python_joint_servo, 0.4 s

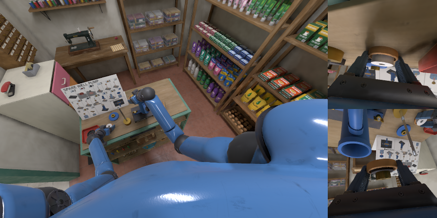R joints -26 18 105 8 -79 -10, 594 72 305, 56 43 -71, -61 79 0, 67. L joints 26 4 73 37 -47 -58, 563 345 33, 69 -16 -71, 22 98 0, 67. Torso joints 820. Base. Camera 98 -16 901, 51 -13 -85, -24 -97 0
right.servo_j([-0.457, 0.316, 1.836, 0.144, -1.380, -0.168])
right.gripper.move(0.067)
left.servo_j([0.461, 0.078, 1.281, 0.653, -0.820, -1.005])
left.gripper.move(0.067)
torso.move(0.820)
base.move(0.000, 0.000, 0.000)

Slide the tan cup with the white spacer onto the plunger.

right.servo_j([-0.457, 0.315, 1.840, 0.144, -1.381, -0.168])
right.gripper.move(0.052)
left.servo_j([0.460, 0.067, 1.329, 0.632, -0.848, -0.974])
left.gripper.move(0.052)
